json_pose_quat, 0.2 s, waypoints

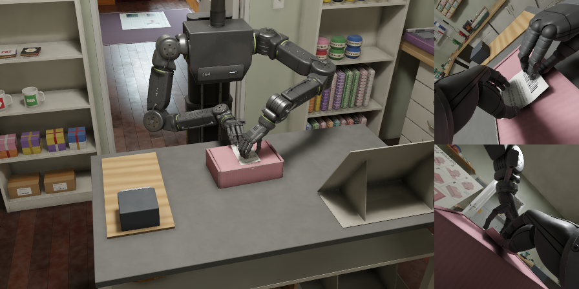R 457 2 96, 81 6 -59, 58 4 81, 0, tips 13 35 104, 18 44 105, 3 43 104, -10 40 101, -23 42 92. L 521 16 95, 1 0 -100, -18 98 0, 44, tips 13 -11 104, 18 -67 105, 4 -67 105, -11 -68 102, -23 -70 92. Base. Camera 1842 -432 975, -83 20 -52, 23 97 1
{"right": {"position": [0.457, 0.002, 0.096], "rotation": [0.310, 0.607, 0.651, 0.334], "gripper": 0.000, "thumb": [0.013, 0.035, 0.104], "index": [0.018, 0.044, 0.105], "middle": [0.003, 0.043, 0.104], "ring": [-0.010, 0.040, 0.101], "little": [-0.023, 0.042, 0.092]}, "left": {"position": [0.521, 0.016, 0.095], "rotation": [0.004, -0.092, 0.996, -0.001], "gripper": 0.044, "thumb": [0.013, -0.011, 0.104], "index": [0.018, -0.067, 0.105], "middle": [0.004, -0.067, 0.105], "ring": [-0.011, -0.068, 0.102], "little": [-0.023, -0.070, 0.092]}, "base": [0.000, 0.000, 0.000]}

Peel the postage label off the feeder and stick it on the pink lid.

{"right": {"thumb": [0.013, 0.046, 0.100], "index": [0.017, 0.037, 0.102], "middle": [0.004, 0.041, 0.103], "ring": [-0.010, 0.039, 0.101]}, "left": {"position": [0.517, 0.016, 0.085], "rotation": [0.002, -0.091, 0.996, -0.001], "thumb": [0.013, -0.010, 0.104], "ring": [-0.011, -0.067, 0.102], "little": [-0.023, -0.069, 0.092]}}
